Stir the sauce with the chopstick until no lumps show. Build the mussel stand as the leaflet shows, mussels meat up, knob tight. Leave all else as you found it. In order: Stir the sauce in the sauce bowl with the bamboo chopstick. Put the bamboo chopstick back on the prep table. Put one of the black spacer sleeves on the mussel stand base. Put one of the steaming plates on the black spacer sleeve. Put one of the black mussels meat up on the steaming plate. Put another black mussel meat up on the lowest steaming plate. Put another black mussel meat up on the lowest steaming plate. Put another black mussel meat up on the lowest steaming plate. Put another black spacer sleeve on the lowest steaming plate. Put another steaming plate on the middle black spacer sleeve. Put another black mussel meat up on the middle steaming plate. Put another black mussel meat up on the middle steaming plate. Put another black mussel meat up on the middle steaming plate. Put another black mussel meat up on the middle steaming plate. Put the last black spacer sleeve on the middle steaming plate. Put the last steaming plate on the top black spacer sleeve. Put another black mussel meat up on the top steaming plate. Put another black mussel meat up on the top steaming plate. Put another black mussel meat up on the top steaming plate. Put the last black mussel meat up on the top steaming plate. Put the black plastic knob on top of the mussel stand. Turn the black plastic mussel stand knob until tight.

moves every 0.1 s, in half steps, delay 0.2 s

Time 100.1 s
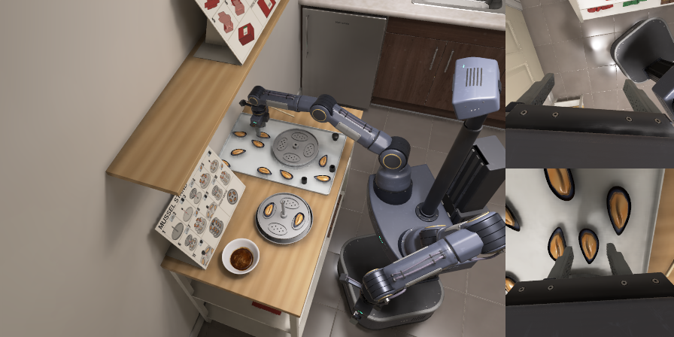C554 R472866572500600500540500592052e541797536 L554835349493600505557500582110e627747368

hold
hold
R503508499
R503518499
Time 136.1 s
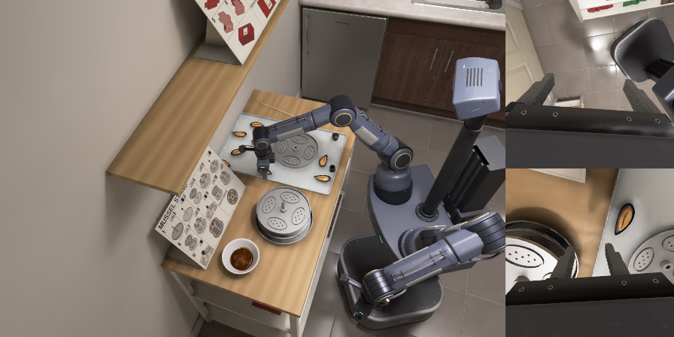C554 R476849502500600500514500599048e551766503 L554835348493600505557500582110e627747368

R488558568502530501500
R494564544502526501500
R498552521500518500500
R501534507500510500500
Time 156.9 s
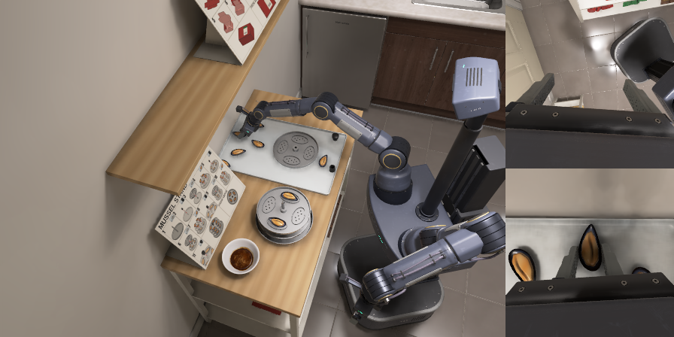C554 R445873575446583514526500597036e543794537 L553835349493600505557500582110e627747368

R502464501500500500497
R502470501500500500497
R503480499500500500497
R503488499501500503497
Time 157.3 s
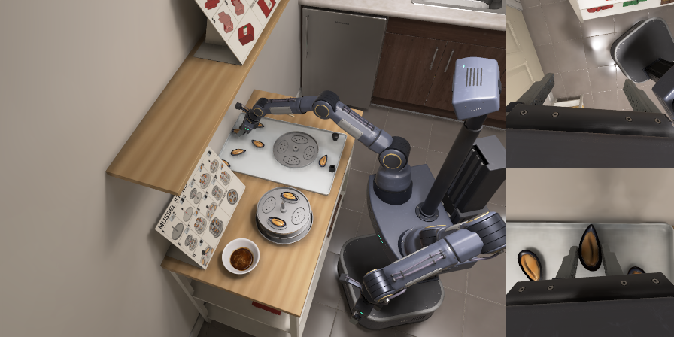C554 R445867575446583514526500597036e544792536 L554835349493600505557500582110e627747368

R503494499502500501497
R503498499500500500497
hold
R503496499500498500496
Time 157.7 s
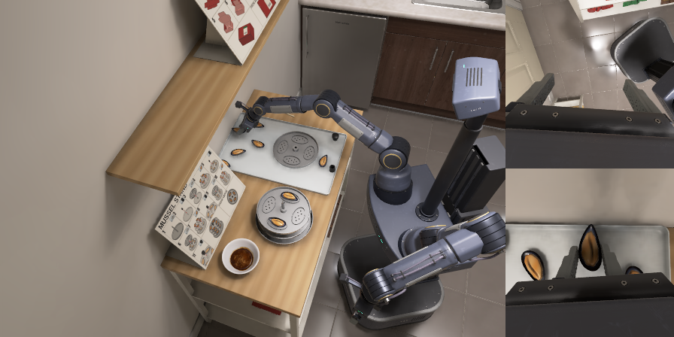C554 R445866575446583515526500597036e544791536 L554835349493600505557500582110e627747368

R506488492500496500500
R515480483500494500500
R530476463500486500500
R545474442500478500500
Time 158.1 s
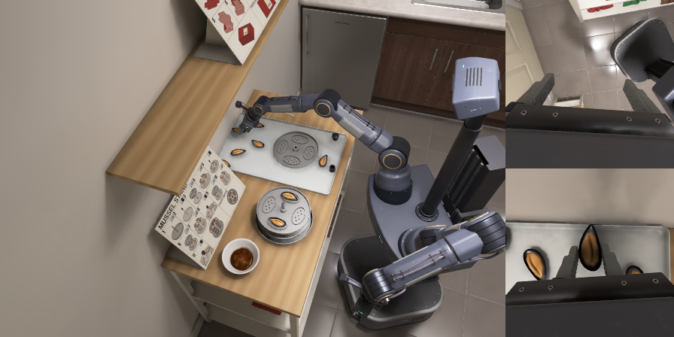C554 R446865573446583513524500597036e545790536 L553835349493600505557500582110e627747368

R561476423500472500500
R567478415500470500500
R569480412498468499500
R570482410498470499500
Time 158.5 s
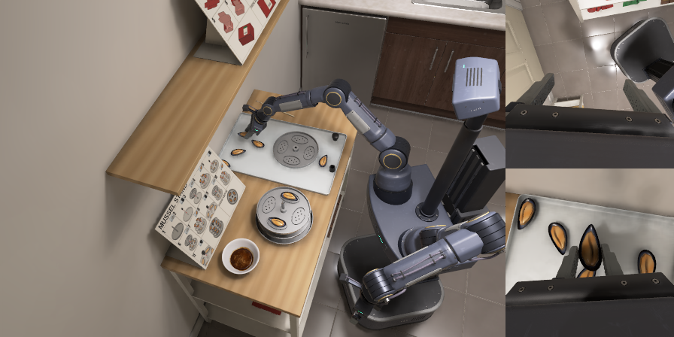C554 R458860558444583503504499600036e557774537 L554835349493600505557500582110e627747368

R571482408500470500500
R571482408500470500500
R568482409498470499500
R566480408498470499500
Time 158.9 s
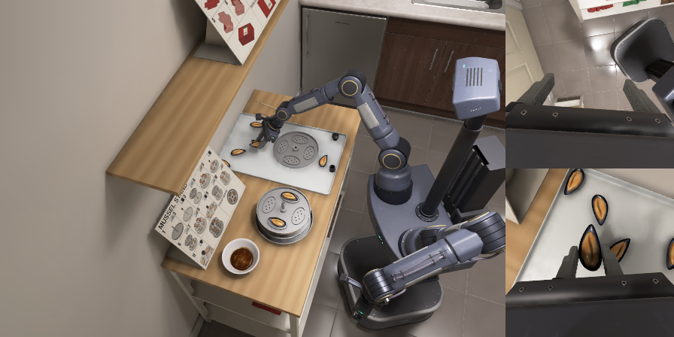C554 R471856541444583492484499599036e567766536 L554835349493600505557500582110e627747368

R565480405500470500500
R561482405500470500500
R557482399498468499500
R554482402499468497500
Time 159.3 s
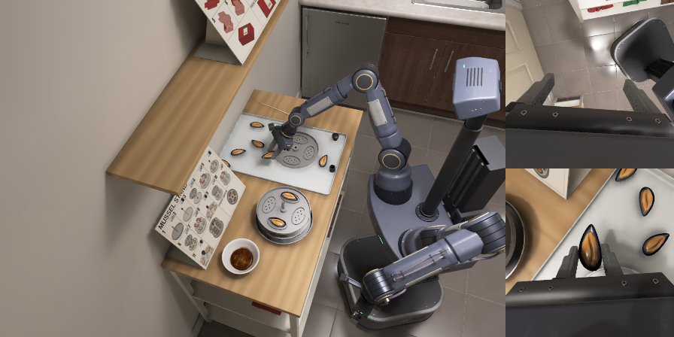C554 R485852520447583480463499593036e578758535 L554835349493600505557500582110e627747368

R550482400501470498500
R550480395500470500500
R551480398498470499500
R551480398498468499500
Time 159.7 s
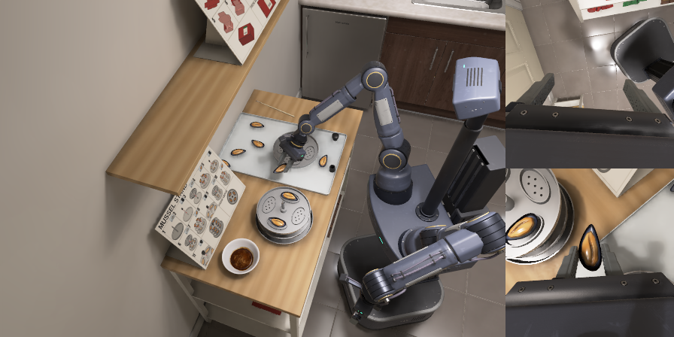C554 R496849498454583468443499582036e584754532 L554835349493600505557500582110e627747368

R548482399500470500500
R547484398500470500500
R542488394498468499500
R533496394498466499500
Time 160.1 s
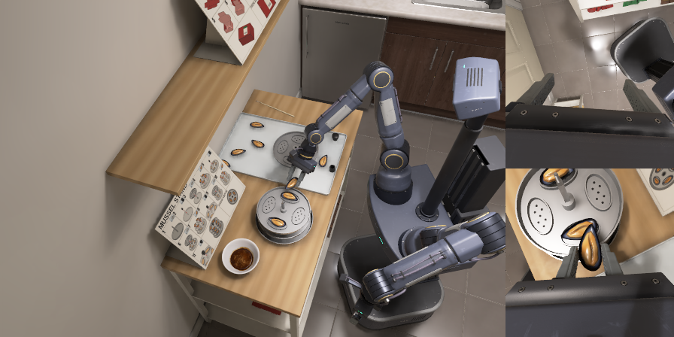C554 R508845473464583458424500564036e587751528 L554835349493600505557500582110e627747368

R517510399499466502500
R499522412499470502500
R491530437498478499500
R488528465500486500500
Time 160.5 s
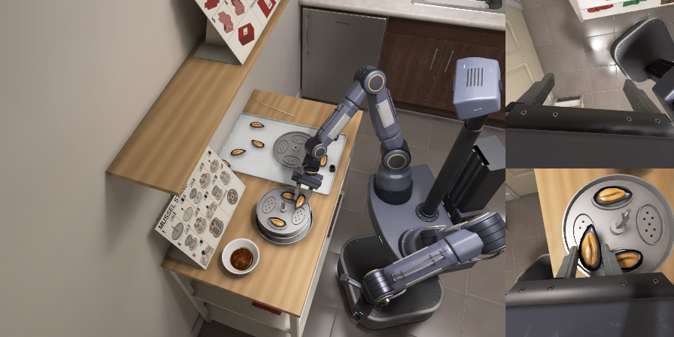C554 R512846454474583451411500546036e579753526 L554835348493600505557500582110e627747368

R494524486
R499522497499498502513
hold
R503502504
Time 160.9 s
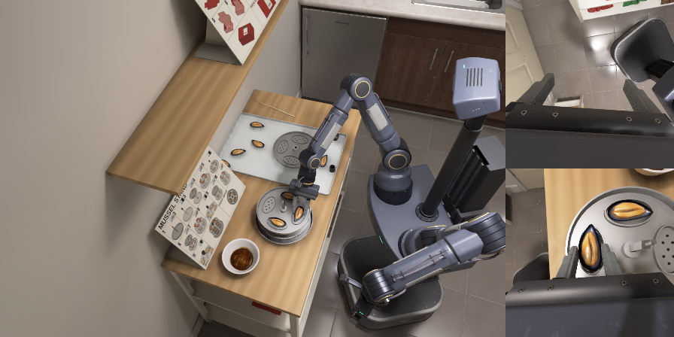C554 R510853446479583448407500538036e567758523 L554835348493600505557500582110e627747368

hold
hold
hold
hold
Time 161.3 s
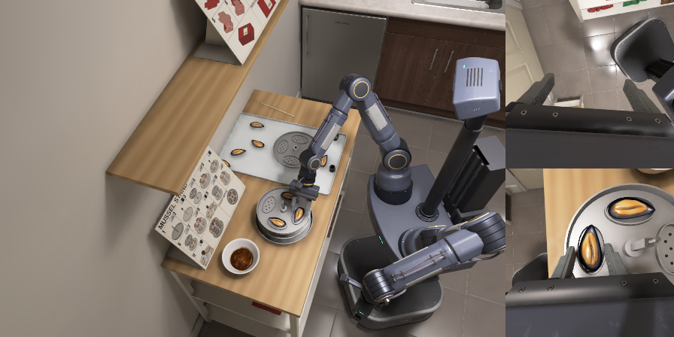C554 R510853447479583448407500538049e567759523 L554835348493600505557500582110e627747368

hold
hold
hold
R501500503
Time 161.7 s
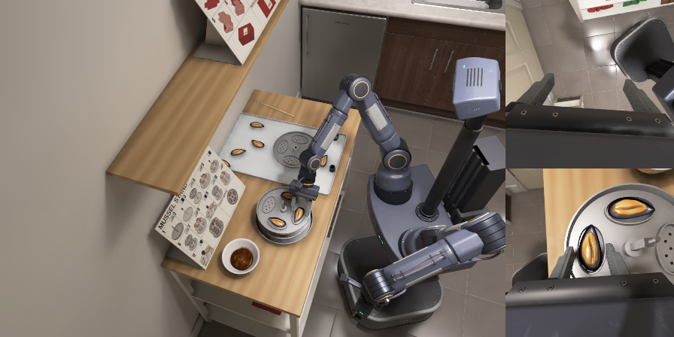C554 R510853447479583448407500538049e567759523 L554835348493600505557500582110e627747368

hold
hold
hold
R502488501
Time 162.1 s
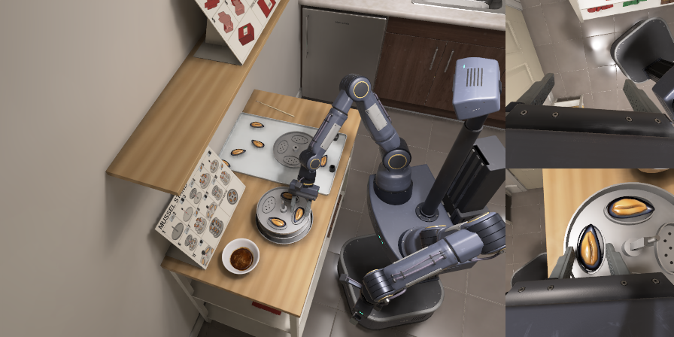C554 R510853447479583448407500538049e567759523 L554835348493600505557500582110e627747368

R504474504501500498500
R513462524505500498500
R521460548511502496500
R528468574514502494500
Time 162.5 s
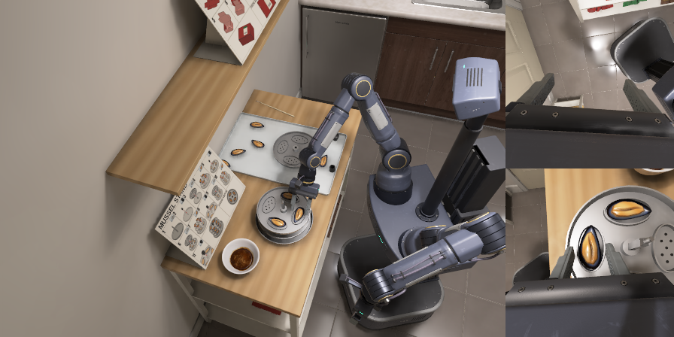C554 R511849449479584449407500538049e571756524 L553835348493600505557500582110e627747368

R529482593518502491500
R524500604521502490500
R519514606521500490500
R519524606520500492500
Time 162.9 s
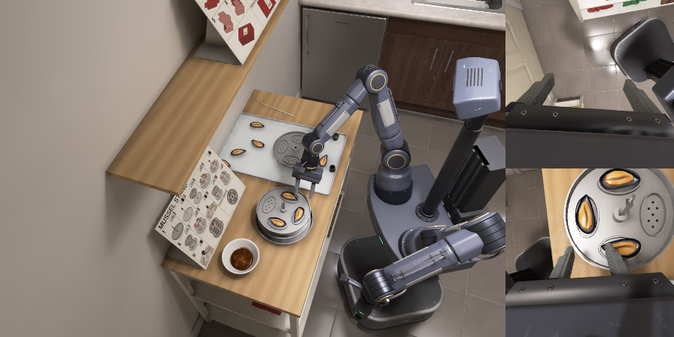C554 R516844465483590459408500539049e581752526 L554835349493600505557500582110e627747368

R521530605520502492500
R529532599520502492500
R537532597520502492500
R546532595520502492500
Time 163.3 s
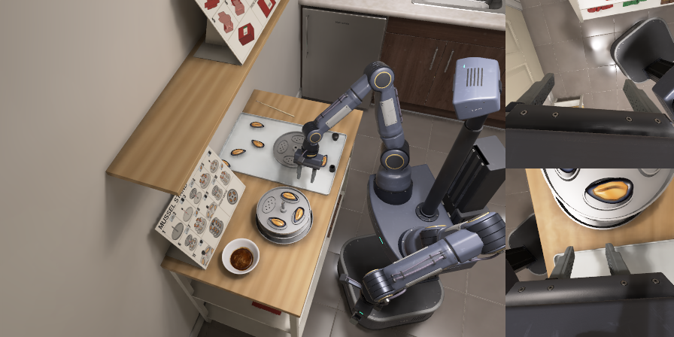C554 R521851490489596474408500540049e588751528 L554835349493600505557500582110e627747368

R553528591520502492500
R558528589520502492500
R559530583518502491500
R556532575518502491500
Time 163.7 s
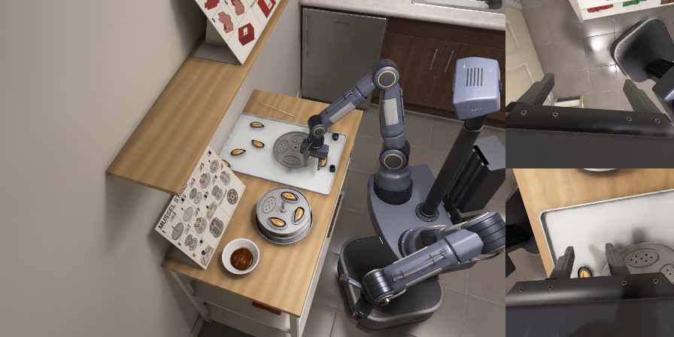C554 R530857508494599486409500541049e593750528 L554835349493600505557500582110e627747368

R548530564517500493500
R533524541511500496500
R521520521505500498500
R509510509
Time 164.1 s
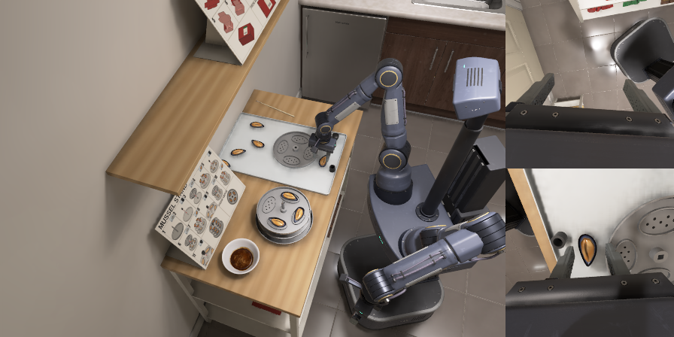C554 R542864523500600499409500542049e596749528 L554835349493600505557500582110e627747368

hold
hold
hold
R503508499500502500500
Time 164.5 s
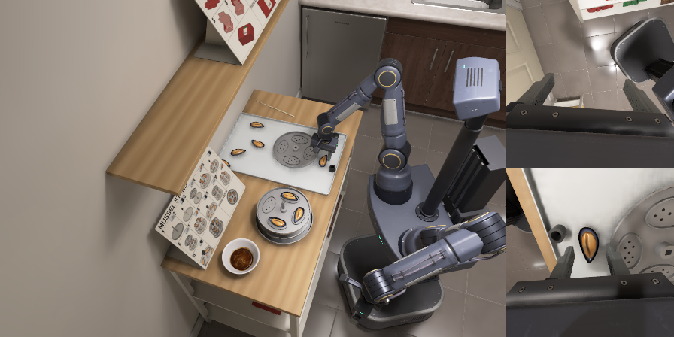C554 R543866525500600500409500542049e596749528 L554835349493600505557500582110e627747368

R503520499
R503532499
R502536501
R502532501
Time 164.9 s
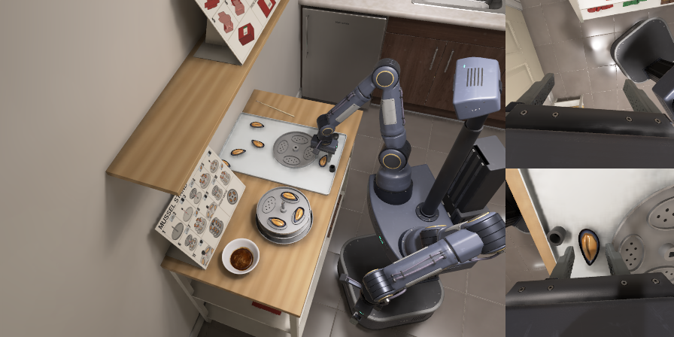C554 R543870524500600500410500543049e592751529 L554835349493600505557500582110e627747368

R503522499
R503512499
hold
hold
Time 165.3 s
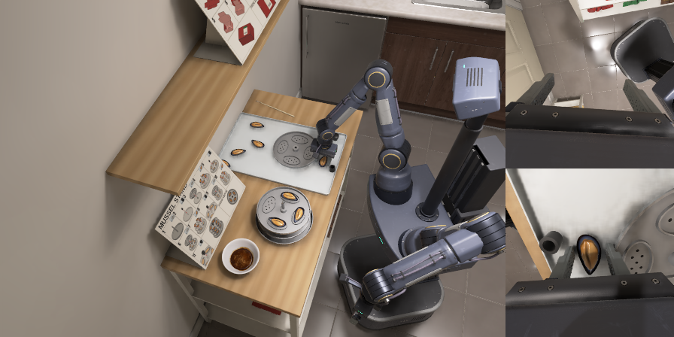C554 R543875524500600500410500543049e588752531 L553835349493600505557500582110e627747368

R503498499500500500484
hold
hold
hold
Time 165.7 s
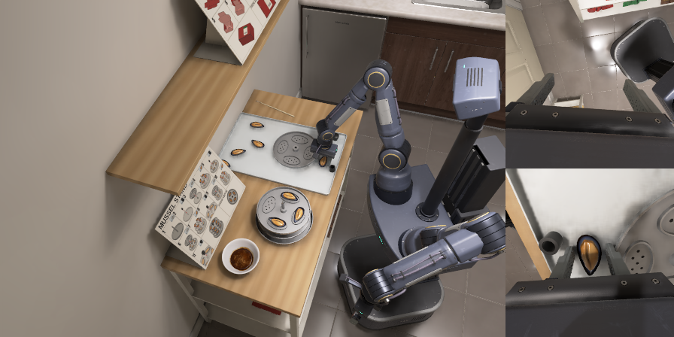C554 R543875524500600500410500543040e588752531 L554835349493600505557500582110e627747368

R502498501
R502492501
R502484501
R502474501
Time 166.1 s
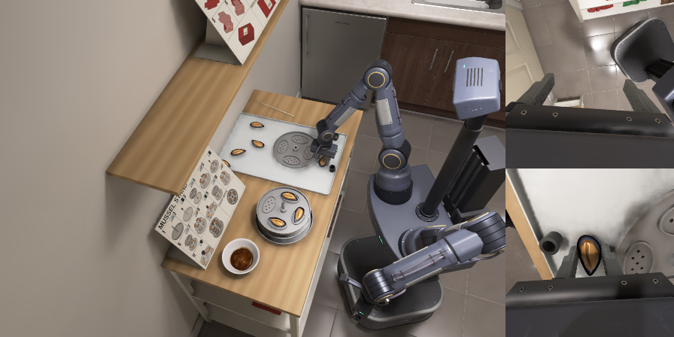C554 R543875524500600500410500543036e588752531 L553835349493600505557500582110e627747368

R500468500
R503472499
R503480499
R502488501
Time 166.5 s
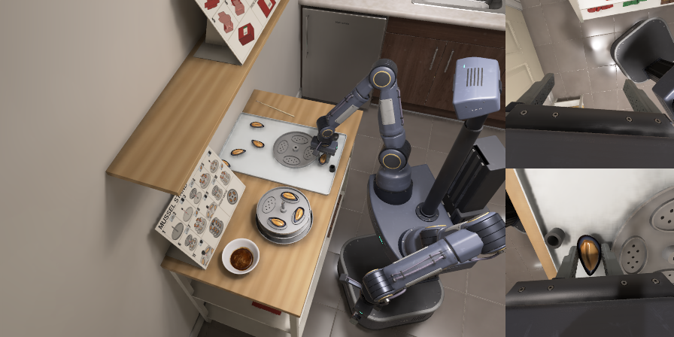C554 R543869524500600500410500543036e593750529 L554835349493600505557500582110e627747368

hold
hold
hold
R496490496
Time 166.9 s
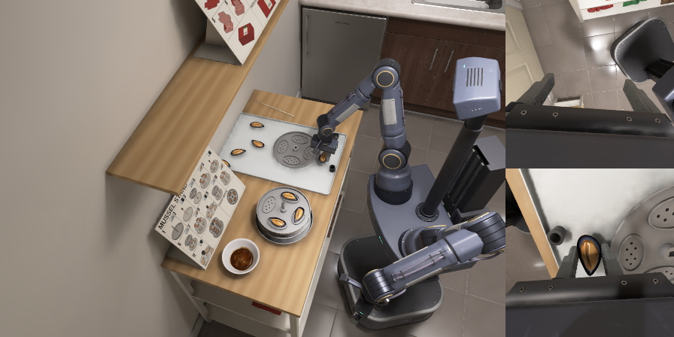C554 R543868524500600500410500543036e594750529 L554835349493600505557500582110e627747368

R487480487
R467470472
R448466456
R432464444
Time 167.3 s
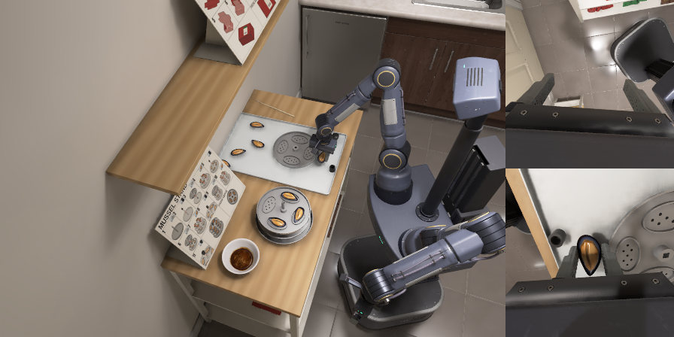C554 R540865522500600500410500543036e594750528 L554835349493600505557500582110e627747368

R426464438
R421466434
R423468435
R423466435
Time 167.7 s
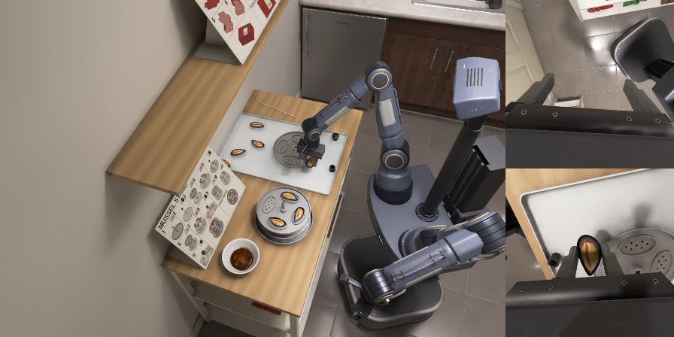C554 R523856508501600500410501543036e583752528 L553835349493600505557500582110e627747368

R422466436499502502500
R423468435e433528482
R425472436
R426478429
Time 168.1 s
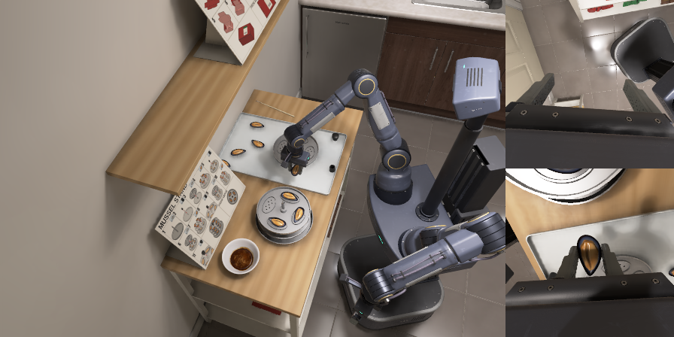C554 R505849494500600500410500543036e570757524 L554835348493600505557500582110e627747368

R428486421
R435500416
R442508415
R448516416500502500500
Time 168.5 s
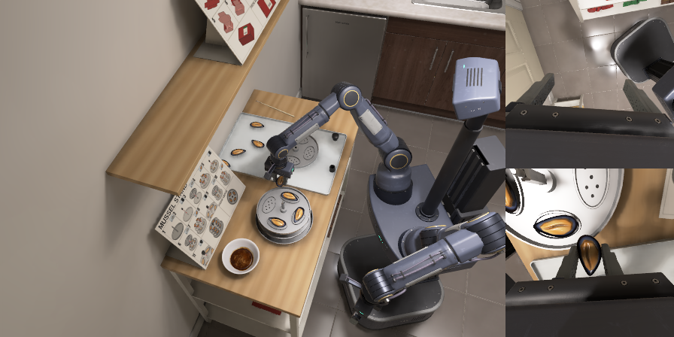C554 R491846480500600500410501543036e558763518 L553835348493600505557500582110e627747368

R456520422
R471520443
R485518468
R494520486
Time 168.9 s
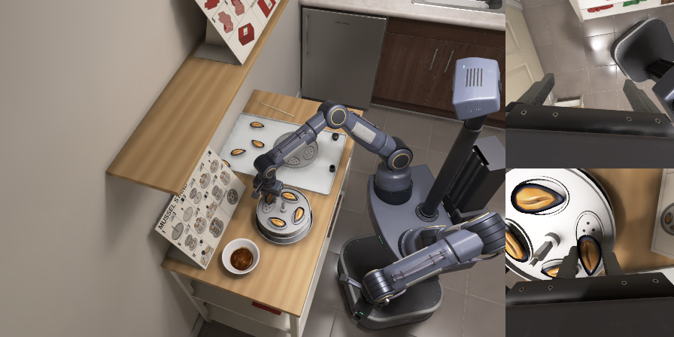C554 R480851461501600500410501544036e544774502 L553835348493600505557500582110e627747368

R499520497499500502513
hold
hold
R502500501
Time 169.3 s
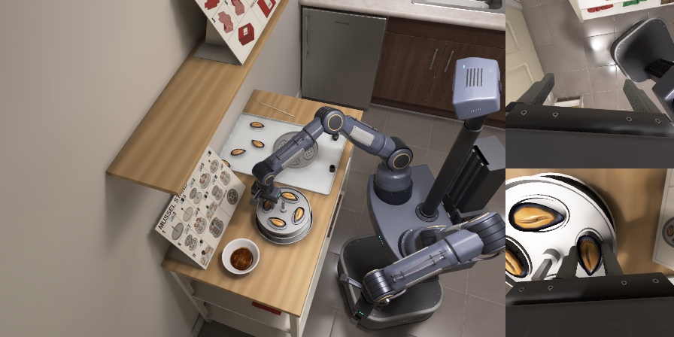C554 R479855459500600500410500544036e542775501 L554835348493600505557500582110e627747368

R502500501
hold
hold
R502486501
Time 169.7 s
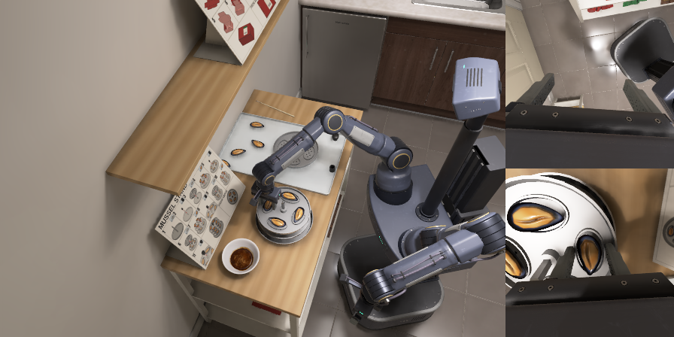C554 R479855459500600500410500544049e542776501 L554835348493600505557500582110e627747368

R505474503
R515456510
R530446521
R554460540
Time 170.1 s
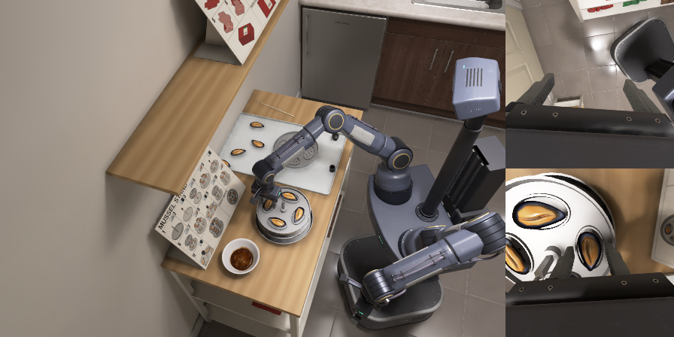C554 R480850460500600500410500544049e544773502 L553835348493600505557500582110e627747368

R573486555
R583504562
R583512562
R583516562
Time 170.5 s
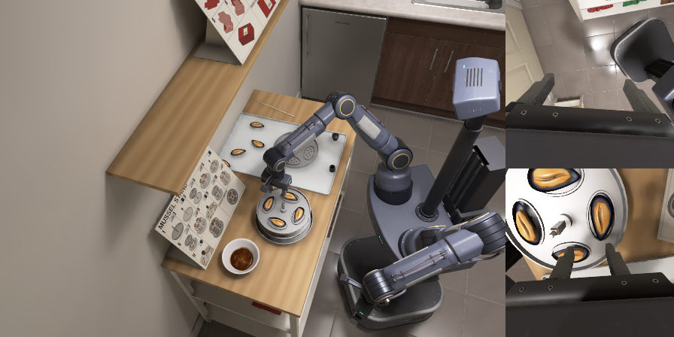C554 R494845470500600500410500544049e556763512 L554835348493600505557500582110e627747368

R581516561
R583516562
R581516561
R583518562
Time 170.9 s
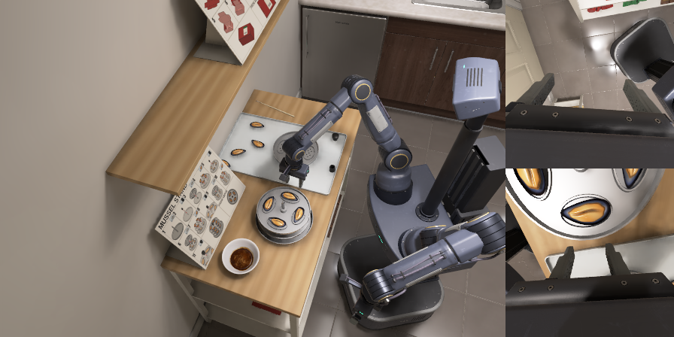C554 R509849482500600500410500544049e567757519 L554835348493600505557500582110e627747368

R581516561
R581516561
R583518562
R582518559
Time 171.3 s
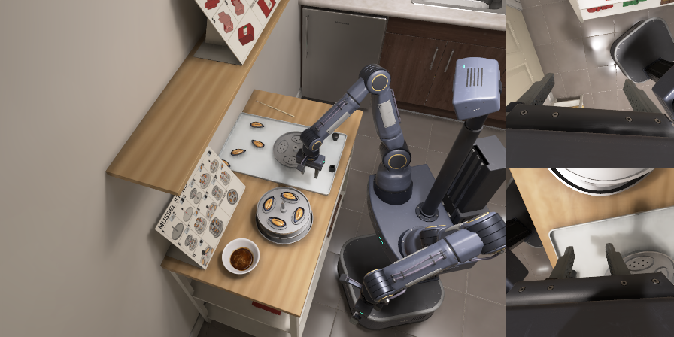C554 R529853497500600499410500544049e588750525 L554835349493600505557500582110e627747368

R580520558
R573522555
R563522547
R545520531
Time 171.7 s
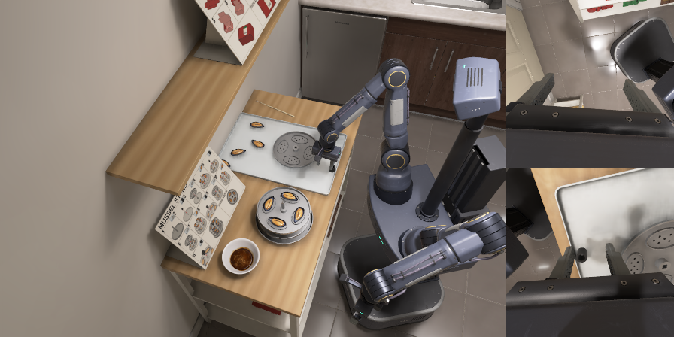C554 R544857508500600499410500544049e600747525 L554835349493600505557500582110e627747368

R523516516
R510510507
hold
hold
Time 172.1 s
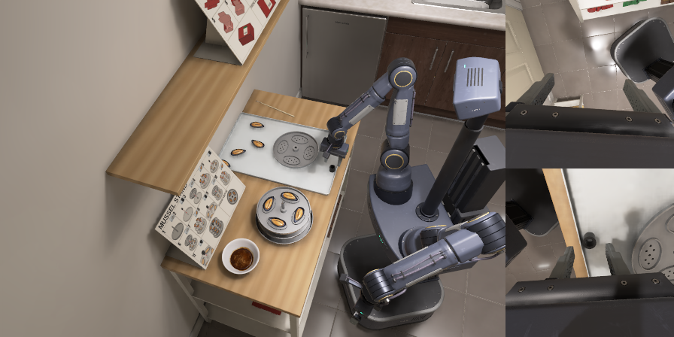C554 R552861514500600499410500544049e606747524 L554835349493600505557500582110e627747368

hold
R502498501502498501500
R502498501502494501500
R502500501500488500500
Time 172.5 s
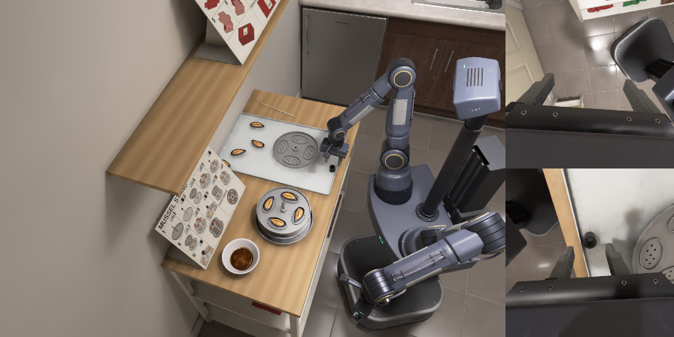C554 R552861514500600500410500544049e606747524 L554835349493600505557500582110e627747368

R501500503500482500500
R503500504500480500500
R504498502500480500500
R504498502500484500500
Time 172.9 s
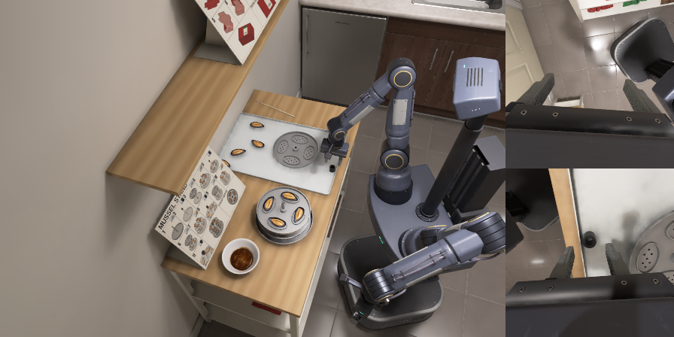C554 R552862514500600500406500533049e606747524 L554835349493600505557500582110e627747368

R502500501500492500500
R502500501500496500500
hold
hold
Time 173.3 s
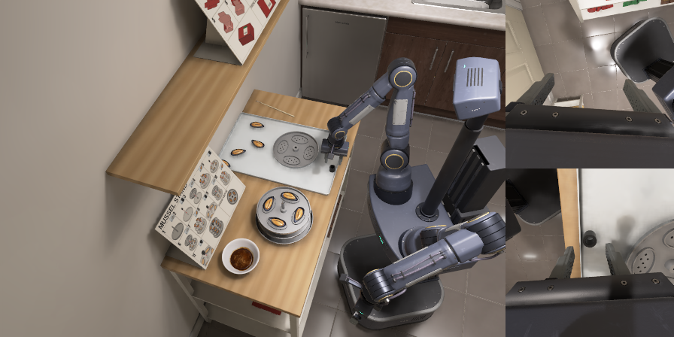C554 R552862514500600500403500525049e606747524 L554835349493600505557500582110e627747368

R500498500
hold
hold
hold
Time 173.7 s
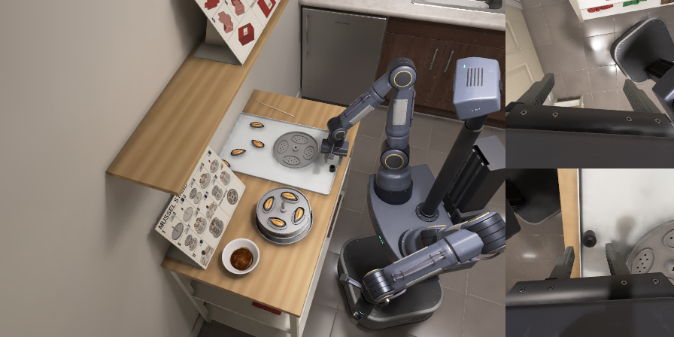C554 R552861514500600500403500525049e606747524 L554835349493600505557500582110e627747368

R501510498
R501522498
R500534500
R500542500
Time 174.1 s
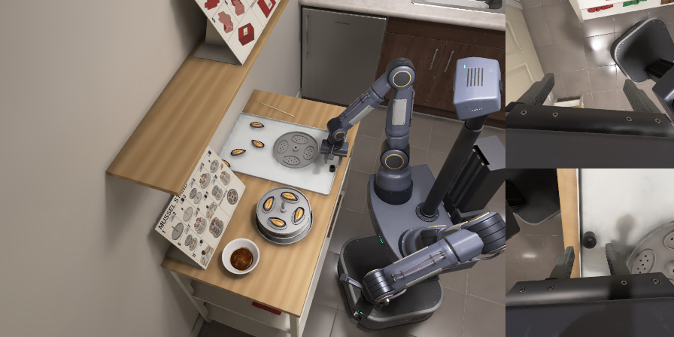C554 R552863514500600500403500525049e605747524 L554835348493600505557500582110e627747368

R502538501
R502526501
R502512501
hold
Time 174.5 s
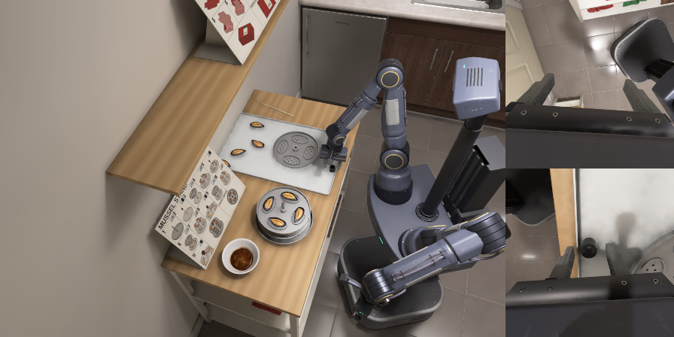C554 R552872514500600500403500525049e595749527 L553835349493600505557500582110e627747368

hold
R503498499500500500460
R503498499500500500460
R502498501499500502460
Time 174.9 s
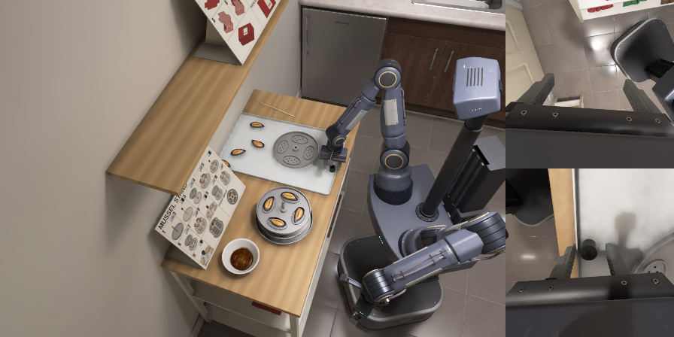C554 R552872514500600500403500525049e595749527 L554835349493600505557500582110e627747368

R502500501499500502460
R502500501
hold
R502498501
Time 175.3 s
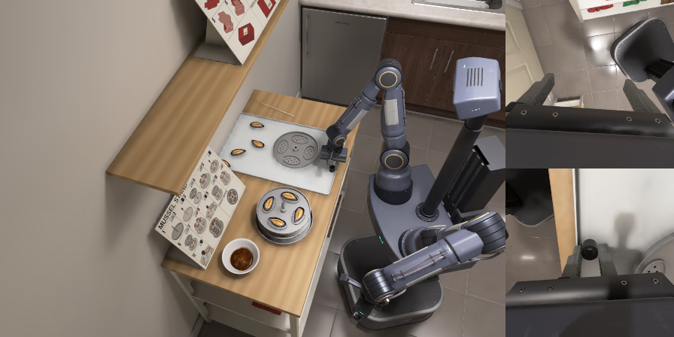C554 R552872514500600500403500525025e595749527 L554835349493600505557500582110e627747368

R502494501
R500486500
R500474500
R503466499
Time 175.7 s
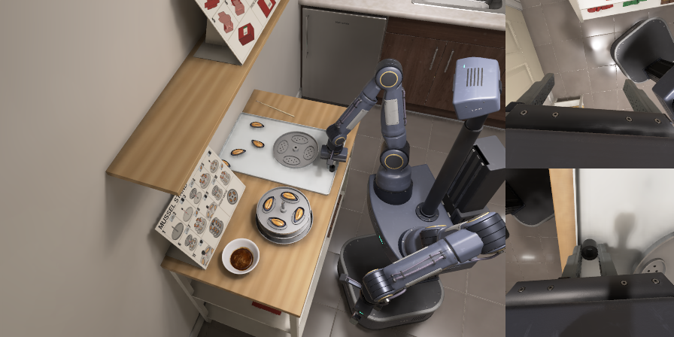C554 R552871514500600500403500525024e597748526 L554835349493600505557500582110e627747368

R503470499
R502480501
R502490501
hold
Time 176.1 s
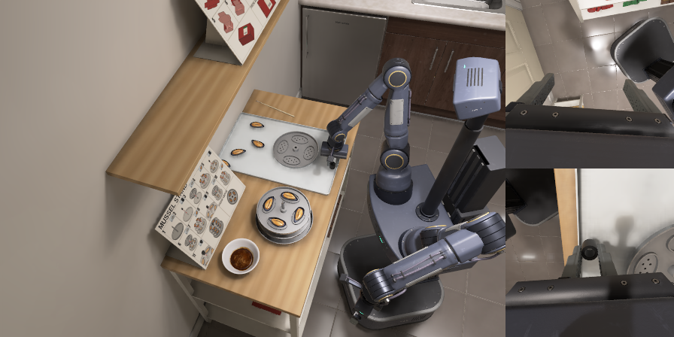C554 R552865514500600500403500525024e603747525 L554835348493600505557500582110e627747368

hold
hold
R496490496500502500500
R488480487500504500500
